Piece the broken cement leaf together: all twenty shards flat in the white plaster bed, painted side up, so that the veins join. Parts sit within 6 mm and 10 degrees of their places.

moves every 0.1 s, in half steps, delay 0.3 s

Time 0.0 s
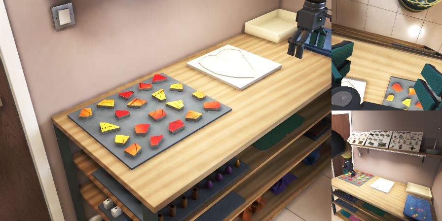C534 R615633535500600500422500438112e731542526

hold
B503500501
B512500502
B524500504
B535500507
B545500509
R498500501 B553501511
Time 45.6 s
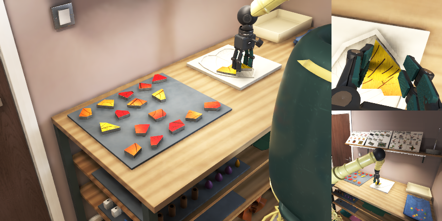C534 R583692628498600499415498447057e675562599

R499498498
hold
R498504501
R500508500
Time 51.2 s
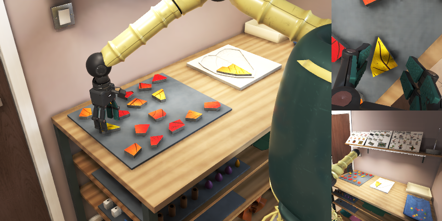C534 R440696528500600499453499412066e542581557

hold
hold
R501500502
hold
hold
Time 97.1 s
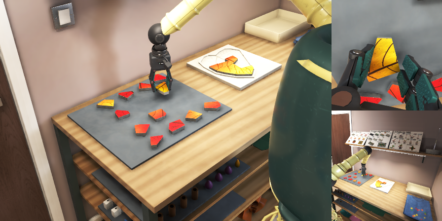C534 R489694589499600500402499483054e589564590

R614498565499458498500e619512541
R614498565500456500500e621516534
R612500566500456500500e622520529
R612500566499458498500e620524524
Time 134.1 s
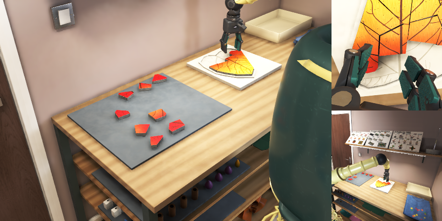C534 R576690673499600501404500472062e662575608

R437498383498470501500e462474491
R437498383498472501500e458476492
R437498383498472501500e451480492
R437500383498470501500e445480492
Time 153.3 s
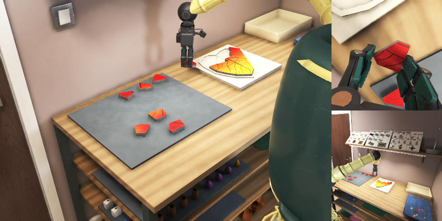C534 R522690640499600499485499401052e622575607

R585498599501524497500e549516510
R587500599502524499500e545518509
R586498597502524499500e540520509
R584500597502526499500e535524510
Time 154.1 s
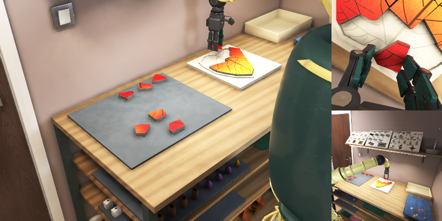C534 R560690683498600499450499414052e645583613

R519522521
R507512508
hold
R499498498
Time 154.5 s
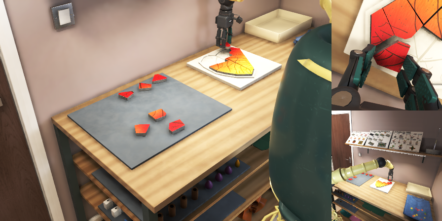C534 R571693696499600500440499420052e647589615

hold
hold
hold
R499498496
R496498495
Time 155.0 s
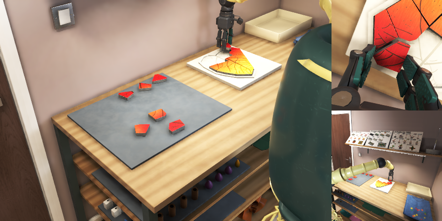C534 R571694697499600500440499420052e647590615

hold
hold
hold
R499498498500502500500
R499500498502502499500
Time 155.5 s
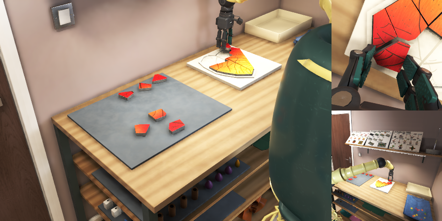C534 R571695697499600500440499420052e647590615

R499502498
R500504500
R500506500
R501508497
R503508495502500499500
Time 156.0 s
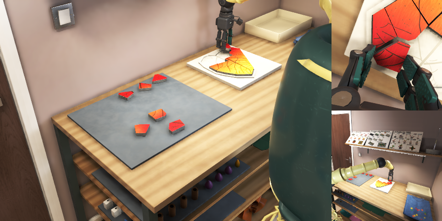C534 R571695697499600501440500420052e647589615

R503508495505500496500
R501506496509500495500
R497506497508500493500
R499504496506500494500
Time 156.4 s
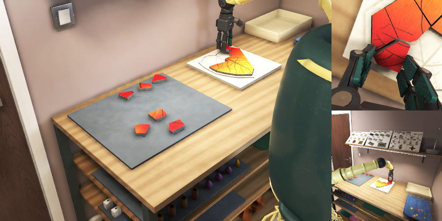C534 R571697697499600501440501420052e647590615

R499502498503500497510
R499500498502500499509
R500500500
hold
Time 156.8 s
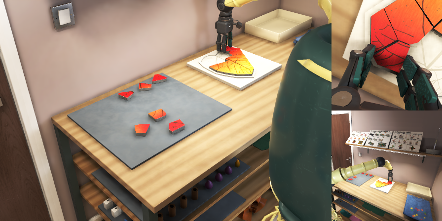C534 R571699696504600507440508421052e645588614

hold
hold
R497480497
R491464492500502500500
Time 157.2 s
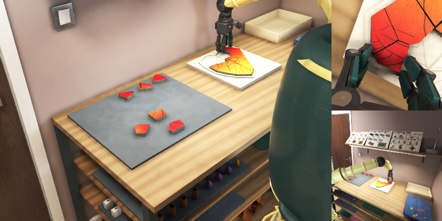C534 R571699696504600508440509421061e644588614

R471458473500506500500e498478492
R447464451498512501507
R423472434498518501500
R406482420498522501500
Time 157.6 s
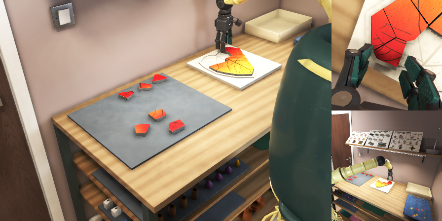C534 R570694695504600508439508421061e645585614

R400490414498524501500e439472485
R402494413499526503500e439478485
R403500415497526503500e434480483
R401498415497524503500e429482480
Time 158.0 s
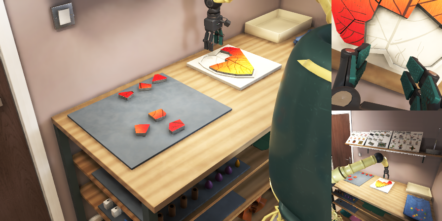C534 R553689680504600506428507431068e637578611

R400498414497524503500e426482477
R402498413499524503500e425484475
R402498413499524503500e423488474
R401500415499524503500e422490470
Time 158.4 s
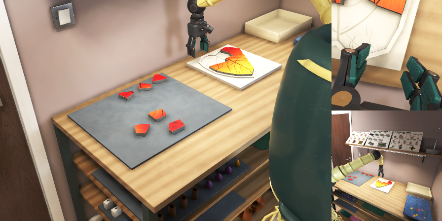C534 R531689661504600504416505446068e622573607

R401500415499524503500e421492468
R400498414497526503500e422494465
R400498414497526505500e421496461
R403500415499524504500e421500460
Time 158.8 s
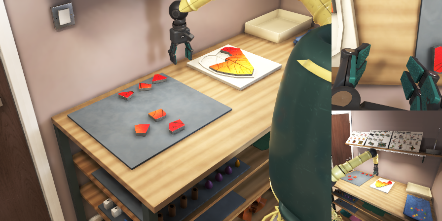C534 R510689643503600502408504462068e605570601

R403504417499524503500e422504457
R406508420499524503500e421508455
R417516429499522504500e431512460
R434522443499518504500e445518471
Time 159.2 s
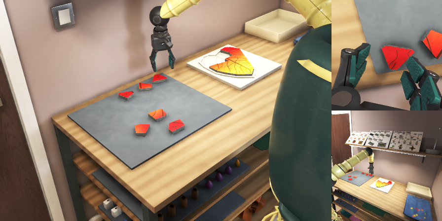C534 R491689626502600501402502478068e587569592

R462528466501510502500e464520484
R481528485501504502500
R494518495
hold
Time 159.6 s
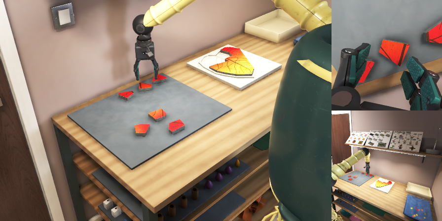C534 R473693611500600500400500494068e572572584

R502500499
hold
hold
hold
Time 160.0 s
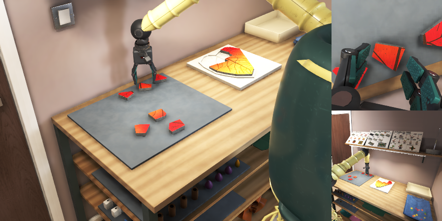C534 R471697609499600500400499496068e569574583

hold
R503500501
hold
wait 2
R499512498
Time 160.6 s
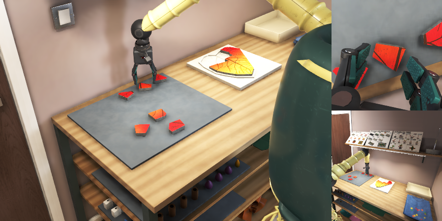C534 R471697609499600500400499496068e569574583

R500524500
R500526500
R498518501
R499510498
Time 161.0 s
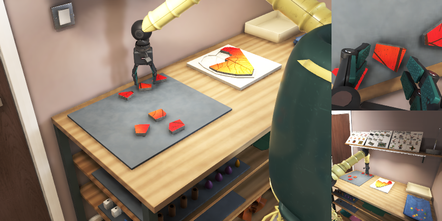C534 R471699609499600500400499496068e569575583

hold
hold
R500500500500500500479
hold
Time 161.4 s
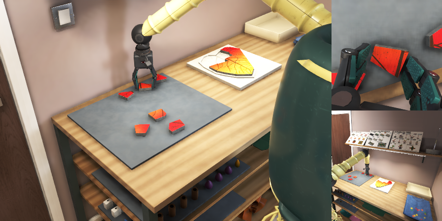C534 R471702609499600500400499496068e568577583

hold
hold
hold
hold
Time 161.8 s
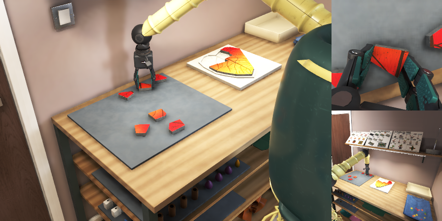C534 R471702609499600500400499496056e568577583

R500484500
R503466501
R516450512
R536446522500498500500e545466516
R563456541498492501500
R585472560497488499500
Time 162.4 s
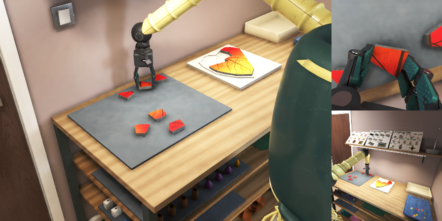C534 R471699609499600500400499496055e569575583

R598486568499486498500e582482542
R600492567499486498500e586488542
R600498567500486500500e586492541
R600498567500484500500e585496537
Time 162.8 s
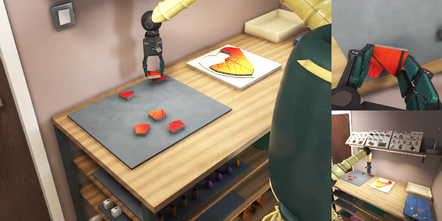C534 R484690618499600499400499491055e582568588

R600500567499484498500e584500535
R600500567501486497500e583502531
R601498569502486499500e584504529
R600498567500484500500e585508526
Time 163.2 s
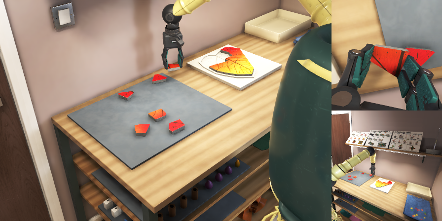C534 R505689633499600500402498480055e601566597

R600500567499484498500e583512525
R600500567501486497500e582512521
R598498568502486499500e581514517
R598498566500486500500e580518515
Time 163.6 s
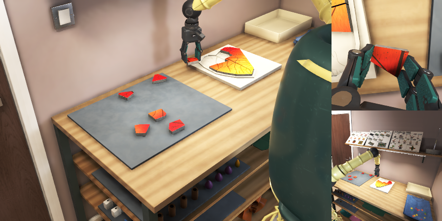C534 R527689648499600500405499468055e620567603

R598502566500486500500e576520514
R593506563502484499500e569522512
R579508553501486497500e555524510
R563512541501490497500e540522509
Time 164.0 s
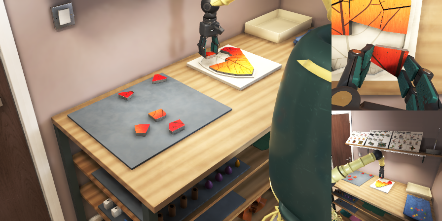C534 R549689663499600500409499458055e638571608

R540516527500494500500e523516506
R521520514500496500500e508512504
R508512504e501506502
Re500500500
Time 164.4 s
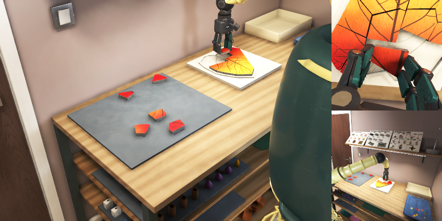C534 R566691674499600500413499450055e651576610

R499498498
R499498498
hold
hold
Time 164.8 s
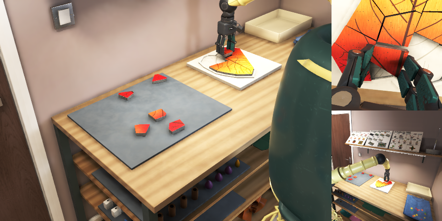C534 R570694677499600500415499448055e652578611

hold
R497496497
hold
hold
hold
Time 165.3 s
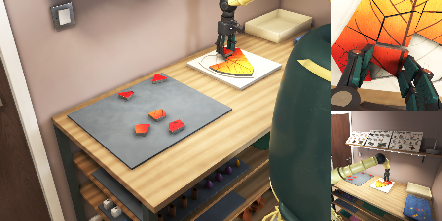C534 R570694677499600500415499448055e652578611

R499502498500502500500
R499504498501502502500
R499504498
R499504498
R499506498
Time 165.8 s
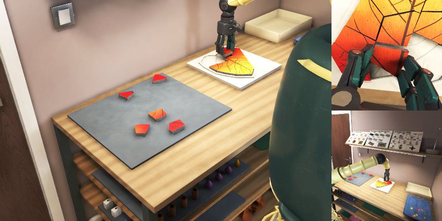C534 R570694677499600500414499448055e651578611

R500508500502500499500
R502508499503500497500
R503508497503500495500
R501506496503500491500
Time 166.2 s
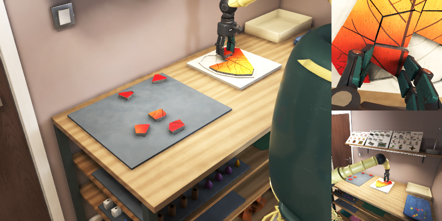C534 R570696677498600500414499448055e652578611

R497506499505500488500
R497504499
R497504499503500495510
R501502497502500499509
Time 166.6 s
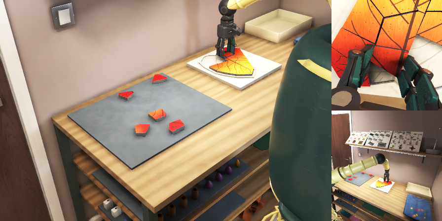C534 R570698677502600502414503449055e648577611

R499500498500500500500
hold
hold
hold
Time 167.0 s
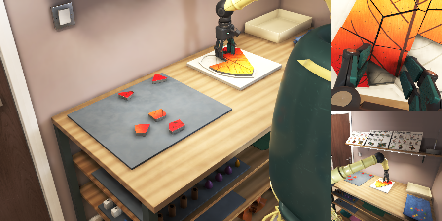C534 R570699677507600504415508449065e645576610

R499482498
R492464494500498500500e511488495
R468456476500486500500
R443462459500474500505
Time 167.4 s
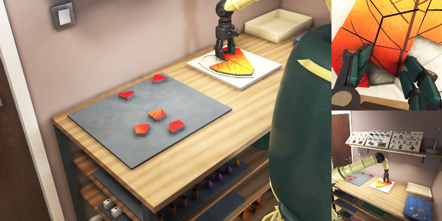C534 R570699677506600504415508449065e645577610

R419474441500462500500e469484493
R401482430499454503500
R397490425497450503500
R395496425498448501500e444500496
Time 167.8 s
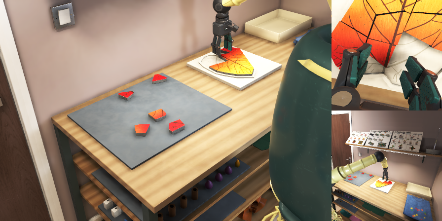C534 R563692672506600505420507440068e644573609

R392500422498448501500e441508497
R393500424499448503500e438508496
R393498424497448503500e435508493
R393498424496450501500e433514493
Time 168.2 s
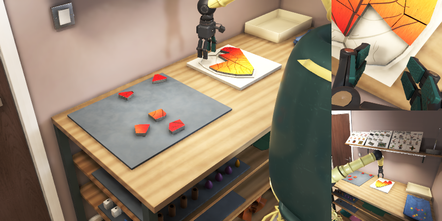C534 R542689657503600505447506415070e633571607

R393500424498450501500e431518492
R393500424498448501500e429518488
R395500424496448501500e426520485
R395498424496448501500e424522484
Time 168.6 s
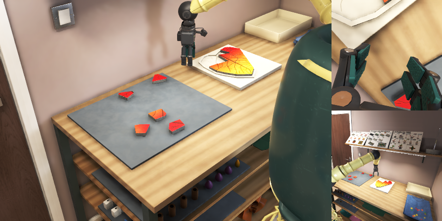C534 R521689642500600504479504402070e619573606

R395500424498448501500e423526482
R394500426498450501500e420528477
R394500426498450501500e418530473
R393500424498448501500e417534469
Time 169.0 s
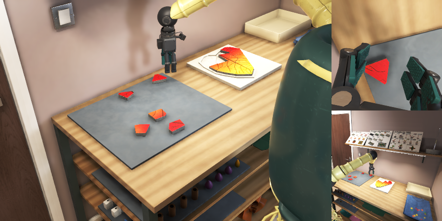C534 R495689623499600502523502403070e602577603

R395504424498448501500e416538465
R400510426498450501500e417540461
R414516439500456500500e426542464
R430524450500464500500
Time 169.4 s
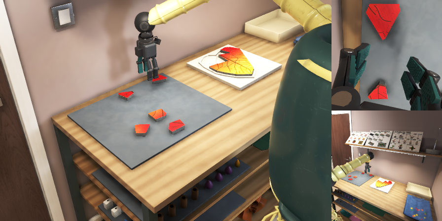C534 R472689607499600500558500419070e583584597

R458528471500476500500
R481530485501488502500
R494518495
hold
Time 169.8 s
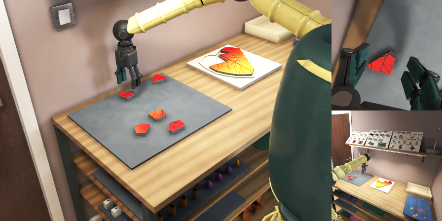C534 R453693593500600499582499442070e566594589

R500498500
hold
hold
hold
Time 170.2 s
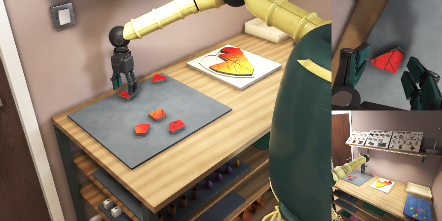C534 R451697592500600499585500447070e563597587

R503500501
hold
hold
hold
R500512500
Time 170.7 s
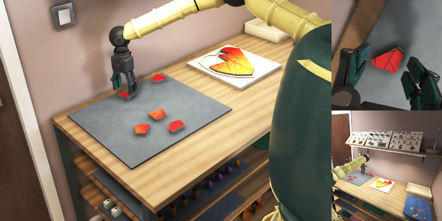C534 R451697592499600499585500447070e564596588

R501524502497498499500
R501526502
R500520500500500500500
R499510498
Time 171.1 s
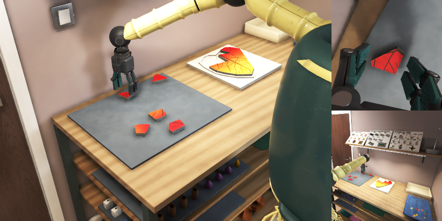C534 R451698592499600499585500447070e564597588

hold
R500500500
R500500500500500500479
R500500500
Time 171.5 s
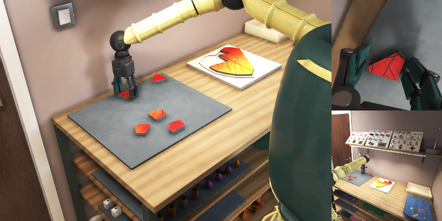C534 R451702592500600498585499447070e563600588

hold
hold
hold
hold
